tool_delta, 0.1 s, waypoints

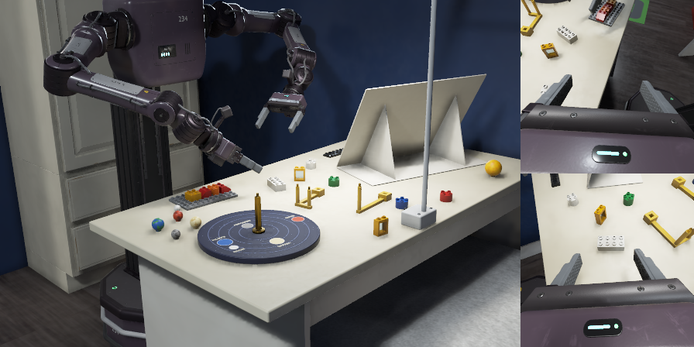R -44 524 1689, 73 59 35, 43 0 -90, 84. L 32 493 1977, -44 57 -69, -84 0 54, 110. Base. Camera 604, -1 31 95, 100 3 0

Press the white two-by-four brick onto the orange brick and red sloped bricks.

R521504537499501501500 L500501500 B500500500
